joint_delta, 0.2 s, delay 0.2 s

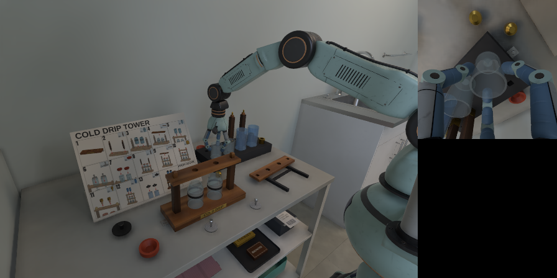R joints -13 58 64 -1 53 -2, 621 148 104, 0 0 -100, 96 27 0, 48, tips 0 -30 147, 28 16 147, -28 16 146. Torso joints 308. Base. Camera -106 705 568, 74 -52 -42, -57 -82 3

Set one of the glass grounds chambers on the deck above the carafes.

R500491504500506500484t500511495i485491494m514492495 B500500500
